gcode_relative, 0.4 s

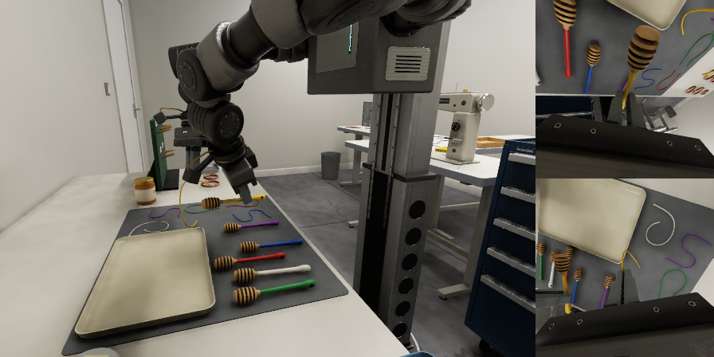R 534 36 143, 13 22 -97, 53 -84 -12, 2. L 426 156 119, -31 -42 -85, 18 -91 38, 9. Base. Camera 551 744 332, -28 -92 -28, -96 29 -1

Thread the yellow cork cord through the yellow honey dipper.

T1 G91 G1 X39.5 Y24.8 Z80.2 A17.4 B-0.4 C-16.3 S0.0
T2 G91 G1 X54.0 Y20.4 Z52.3 A-13.7 B-0.5 C12.7 S0.0
